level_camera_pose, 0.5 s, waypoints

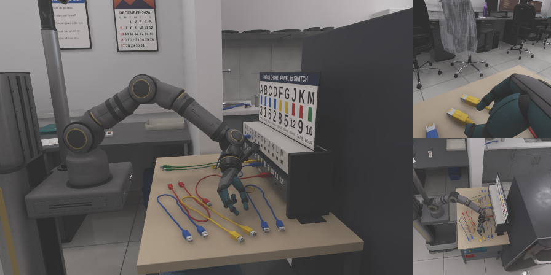R 78 346 650, 43 76 -48, -76 2 -65, 13, tips 12 22 104, 13 58 106, 6 36 62. Base. Camera 394, -1 23 97, 100 3 0
R520586412543576452424502435013t500500500i500500500m500500500 B500500500

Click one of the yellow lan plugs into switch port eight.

R519590411542576450422501437013
